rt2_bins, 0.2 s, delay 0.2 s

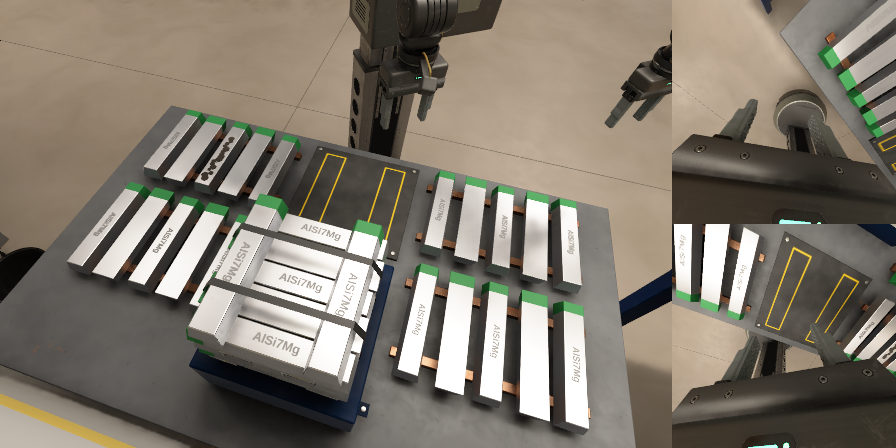R 434 -230 286, 0 0 -100, 0 -100 0, 70. L 521 291 228, 0 0 -100, 0 -100 0, 70. Base. Camera 955 -554 788, -53 19 -83, 31 95 2

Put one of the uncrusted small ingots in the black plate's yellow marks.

0 128 128 128 128 128 128 93 128 128 128 128 128 128 93 122 128 128
